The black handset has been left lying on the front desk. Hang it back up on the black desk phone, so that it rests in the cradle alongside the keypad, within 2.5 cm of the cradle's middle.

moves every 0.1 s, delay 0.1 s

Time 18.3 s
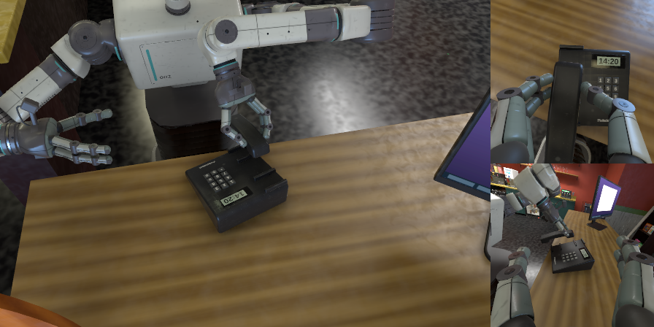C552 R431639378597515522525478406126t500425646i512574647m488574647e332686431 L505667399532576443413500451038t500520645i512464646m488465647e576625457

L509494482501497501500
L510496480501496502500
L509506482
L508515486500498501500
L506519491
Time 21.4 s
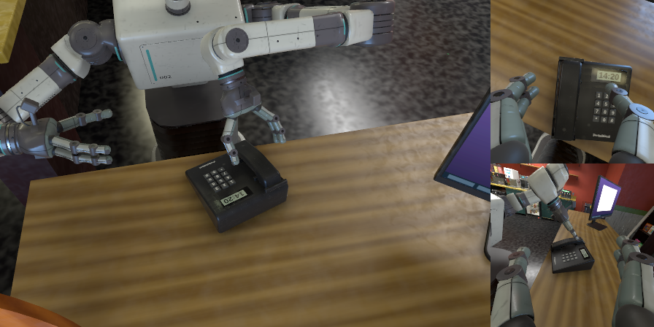C552 R431639378596515522525478406126t500425646i512574647m488574647e332686431 L507663395533577446415499447105t500561646i512439647m488440647e576625458

L495464527e496474516
L497469525
L499476521
L499481516
L500486512
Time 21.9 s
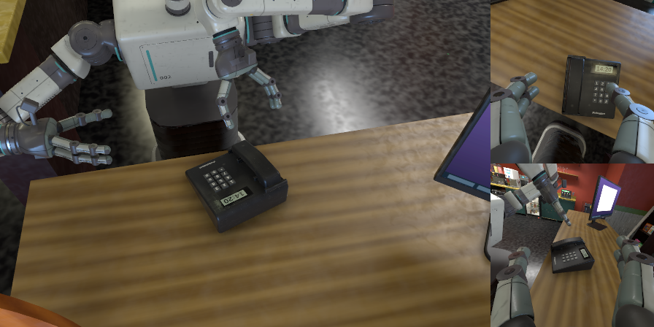C552 R431639378597515522525478406126t500425646i512574647m488574647e332686431 L505650405533577446415499447104t500561645i512440647m488440647e575616464

hold
hold
hold
hold
hold
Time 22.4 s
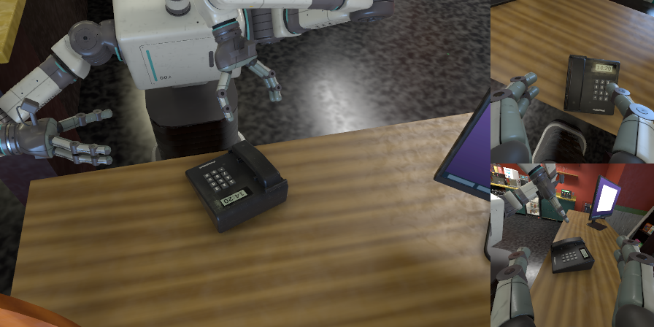C552 R431639378596515522525478406126t500425646i512574647m488574647e332686431 L505647407533577446415499447104t500561645i512440647m488440647e575615465

hold
hold
hold
hold
hold
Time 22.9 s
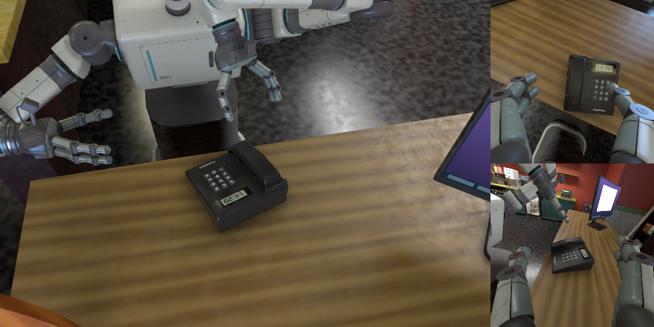C552 R431639378596515522525478406126t500425646i512574647m488574647e332686431 L505647407533577446415499447104t500561645i512440647m488440647e575615465

hold
hold
hold
hold
hold
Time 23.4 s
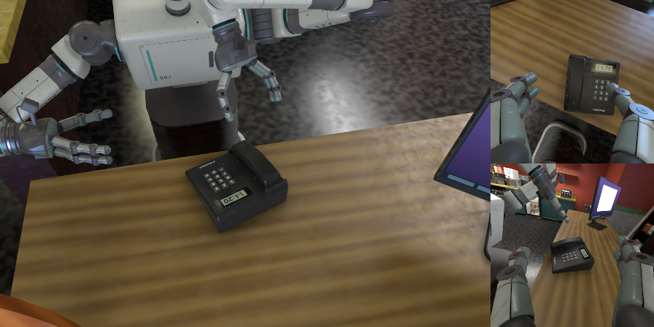C552 R431639378596515522525478406126t500425646i512574647m488574647e332686431 L505647407533577446415499447104t500561645i512440647m488440647e575615465

done
